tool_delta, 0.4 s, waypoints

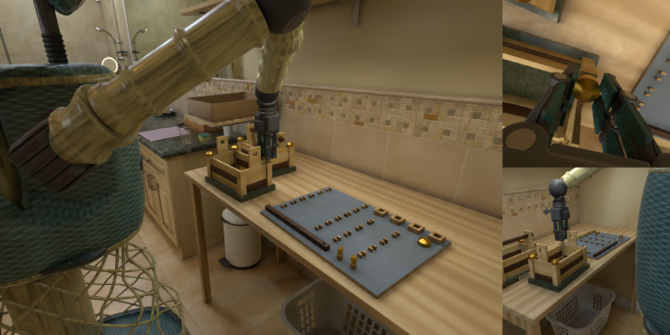R 51 337 1010, 0 100 0, 62 0 -78, 29. Base. Camera 491, -1 36 93, 100 3 0

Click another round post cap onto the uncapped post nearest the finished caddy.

R501500508500500500471 B500500500
